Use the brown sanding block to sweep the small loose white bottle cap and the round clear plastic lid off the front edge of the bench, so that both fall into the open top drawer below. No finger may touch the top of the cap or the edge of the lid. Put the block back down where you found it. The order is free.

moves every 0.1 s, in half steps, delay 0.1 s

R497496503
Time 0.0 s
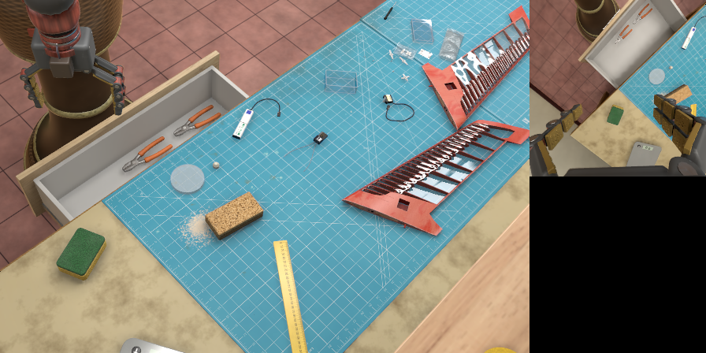C556 R434727436500600499600500505132e400611526

R506502501500498500500
R522512497498494498500
R543528493496490499500
R563542488496486499500
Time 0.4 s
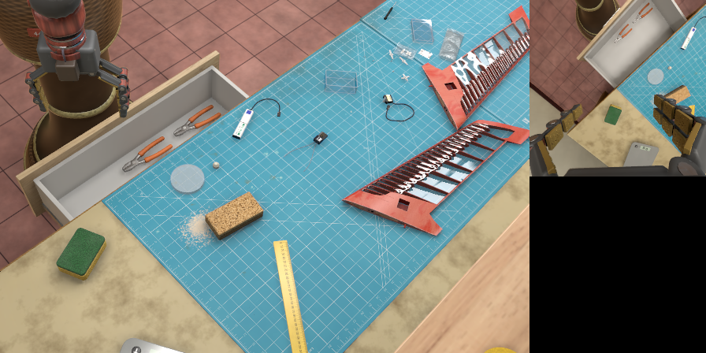C556 R439730435500600498600500509132e403613524

R577550485494482499500
R581554485494480499500
R583554484493478497500
R583554484493478495500
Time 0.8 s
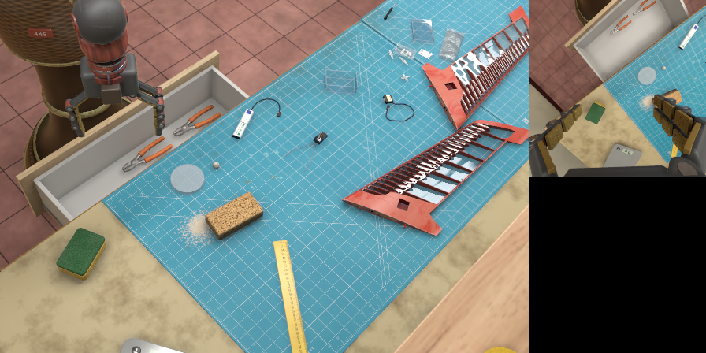C556 R457743431501600495597501523132e413622518

R584554484493480495500
R584556484493480495500
R584556484491478496500
R584556484493480495500
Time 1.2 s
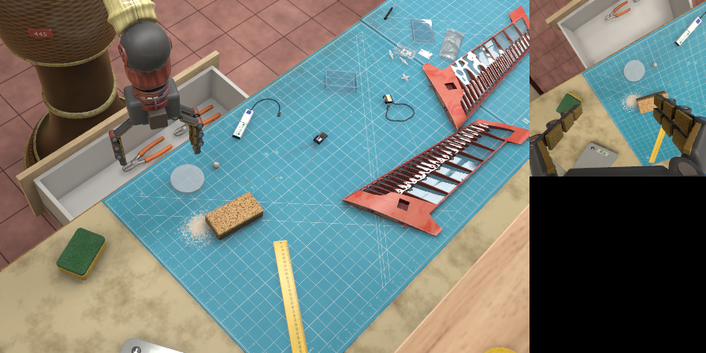C556 R475755427503600491593500538132e423634512

R584554484493480495500
R584556482493480495500
R582556482493480495500
R577558485495482495500
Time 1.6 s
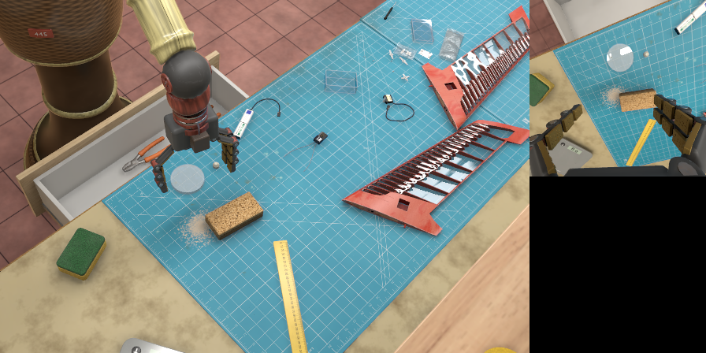C556 R494768423507599488586500551132e434649508

R567556488495488495500
R553550491495492495500
R540538494
R523524495
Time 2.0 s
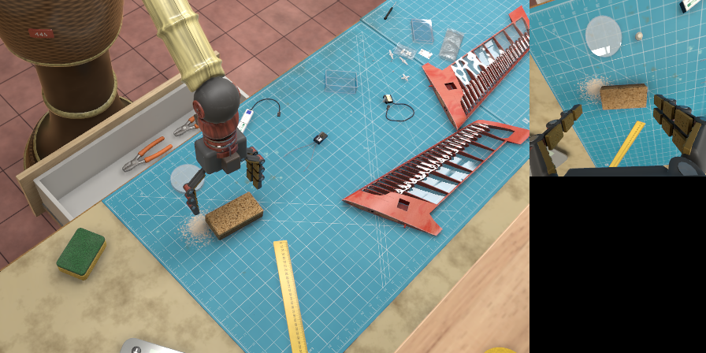C556 R506780421509599487583500556132e441663505

R510512498498498498500
R500502502
hold
hold
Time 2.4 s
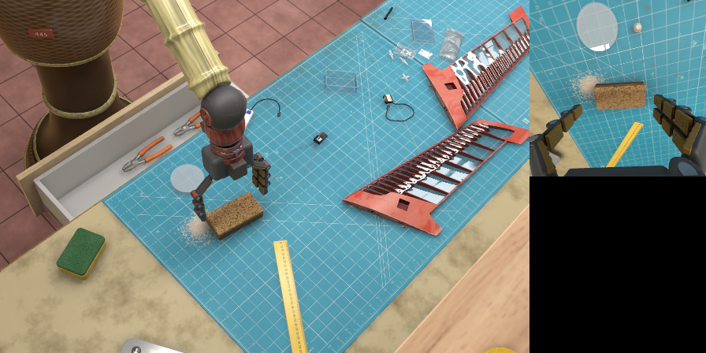C556 R508782420510599486582500557132e442666505

hold
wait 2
R497492503
R495490503
hold
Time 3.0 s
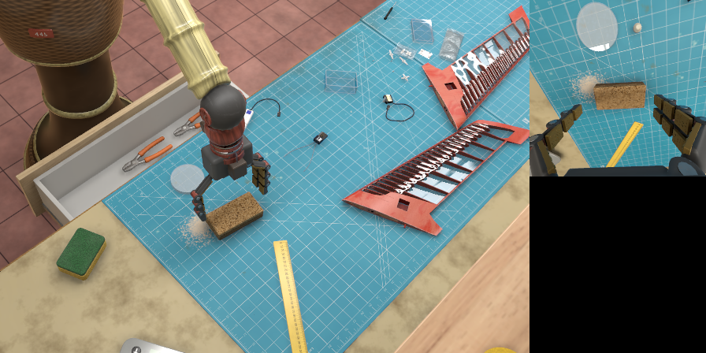C556 R508782420510599486582500557132e442665505

hold
hold
R501514506
R504532507
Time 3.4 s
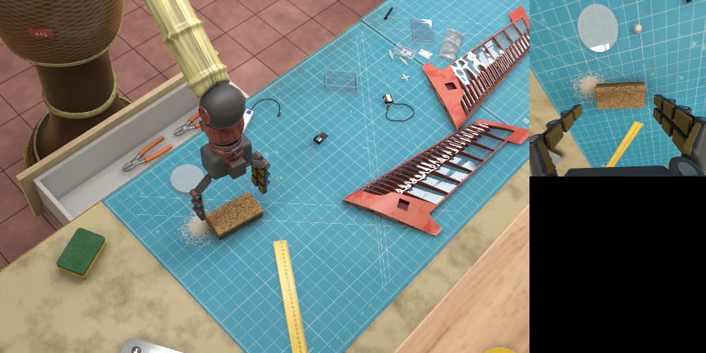C556 R508782420510598486582500557132e442666505

R503542505
R504538499
R502530500
R498522500
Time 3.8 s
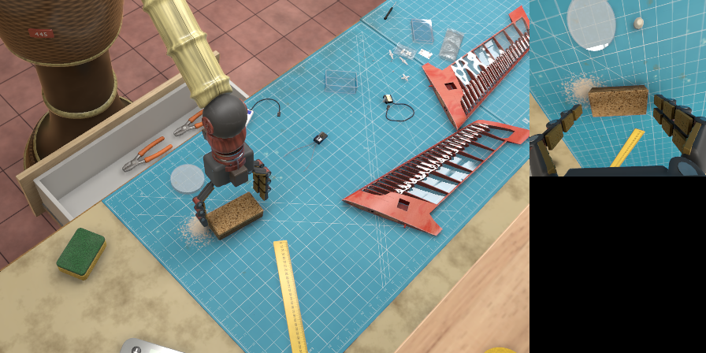C556 R509791421510599486582500557132e443673504

R498508500
R497500503
hold
hold
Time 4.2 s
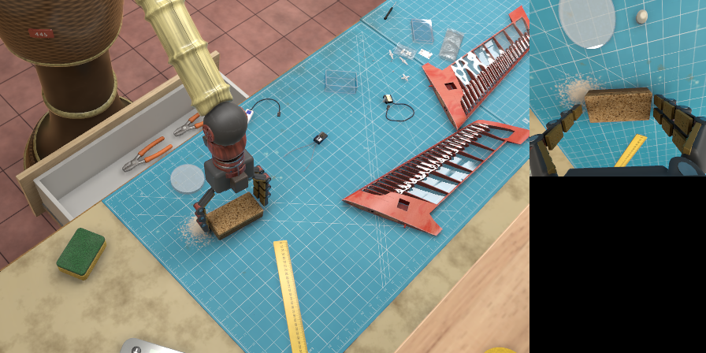C556 R509793420510599486582500557132e444675504

hold
hold
R497496503500500500476
hold
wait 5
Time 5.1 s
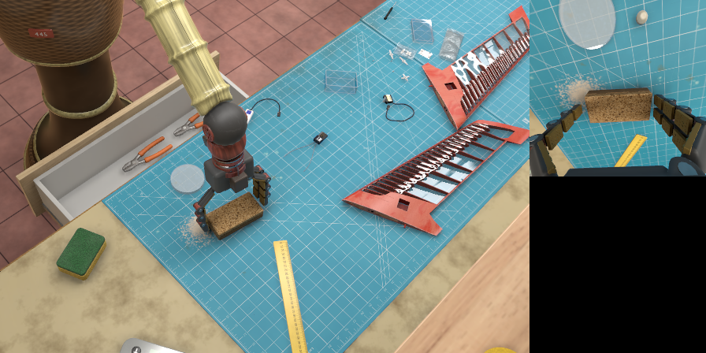C556 R509794420510599486582500557131e444675504

hold
hold
hold
hold
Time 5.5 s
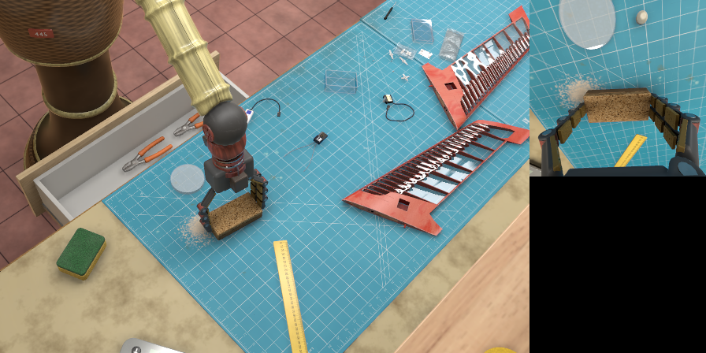C556 R509794420510599486582500557116e444675504

hold
hold
hold
R498496502500500498490
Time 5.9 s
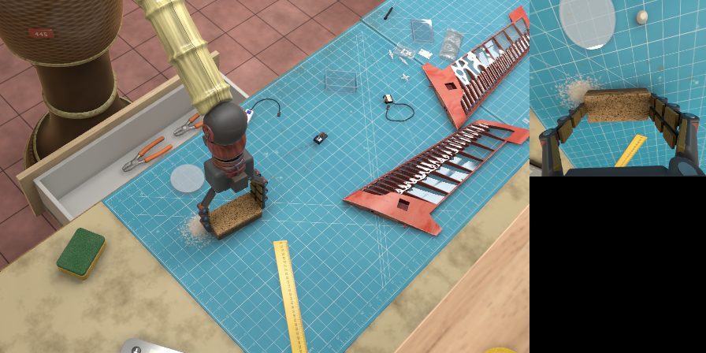C556 R509793420510598486582500557116e444675503

hold
hold
hold
hold
hold
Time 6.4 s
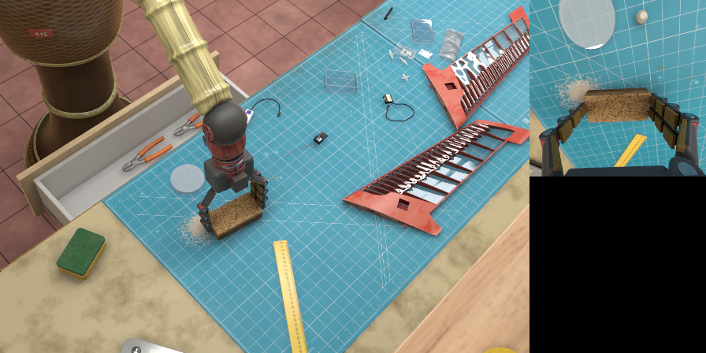C556 R509793420510598486582500557116e444675503

R497482505500498500500
R494468511500496500500
R489456527500488500500
R481460545500482500500
R478476558500480500500
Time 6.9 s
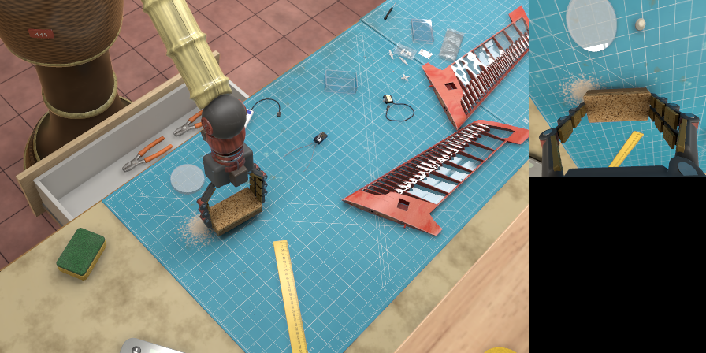C556 R508788424511598486578500562116e442665506

R478494558500482500500
R483502545500488500500
R488500529502492500500
R493498516
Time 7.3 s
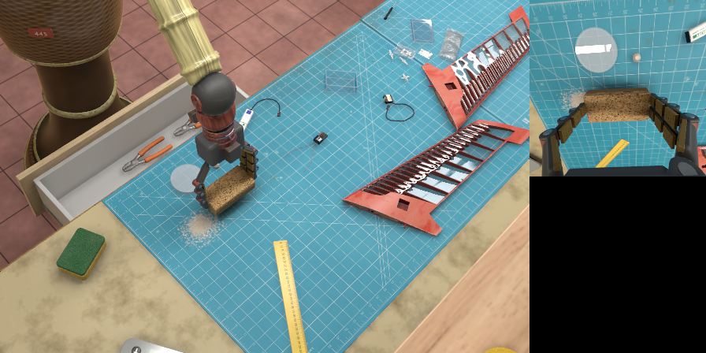C556 R505787434513598487571500571116e440657510

hold
hold
hold
hold
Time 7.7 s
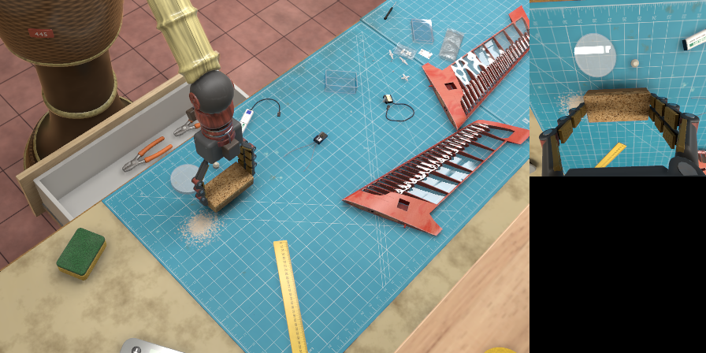C556 R504787435513598488570500571116e440657510

hold
R497510503
R495524503
R486526511
R478514521
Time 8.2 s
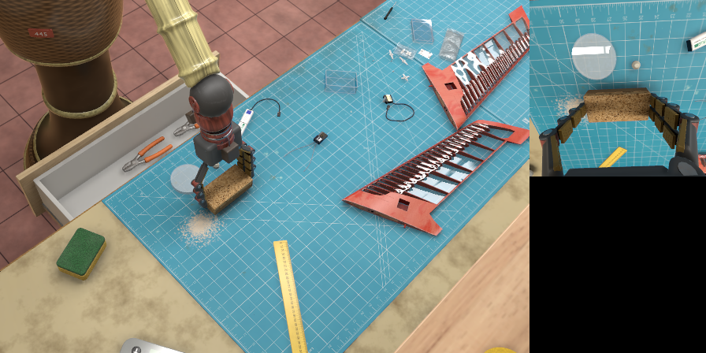C556 R503792436512599488570500571116e440659510

R470500531
R465496536
R464494534
R464496532
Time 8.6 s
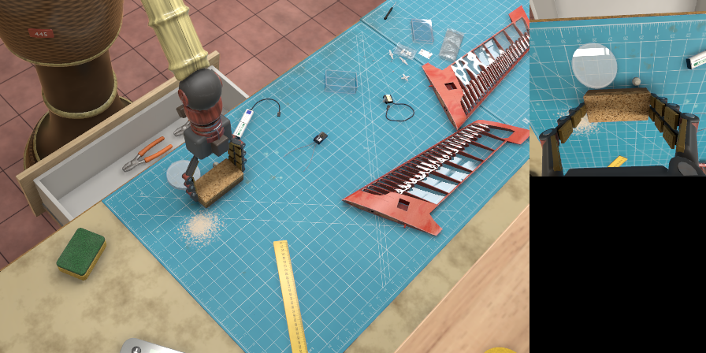C556 R497792442513598488570500571116e438653512

R466498532
R466496534
R465496536
R466494534
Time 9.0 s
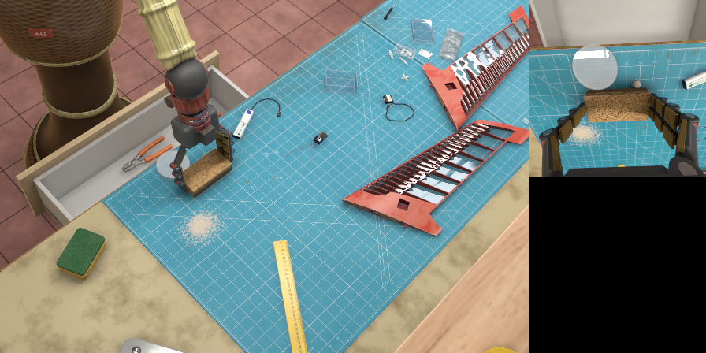C556 R490793449513598488570500571116e435648515

R464496534
R466496534500500502500
R464496534
R466496534
